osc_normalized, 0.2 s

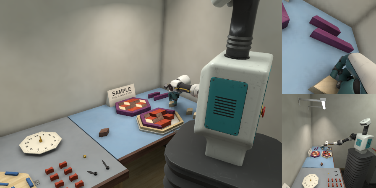R 433 -704 15, 0 0 -100, 70 -71 0, 19, tips 17 22 107, 17 69 108, 6 43 69, -10 40 62, -21 40 56. Base. Camera -103 721 730, 44 -81 -39, -87 -49 2

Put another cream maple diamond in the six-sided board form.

[-0.003, -0.001, 0.001, 0.000, 0.000, 0.000, 0.92, 0.000, 0.000, 0.000, 0.000, 0.000, 0.000, 0.000, 0.000, -0.017, 0.001, -0.001, -0.016, -0.002, 0.000, -0.007, 0.000, 0.000, 0.000]
